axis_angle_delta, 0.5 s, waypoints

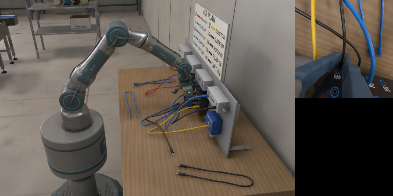R 649 65 862, 17 3 -98, -12 99 0, 9. Base. Camera 415 -1222 1663, 0 87 -50, 100 -1 -1

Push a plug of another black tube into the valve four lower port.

position: 1.5 0.1 0.1; rotation: -0.69 -0.73 0.02 0.5; gripper: 0.0
base: 0.0 0.0 0.0
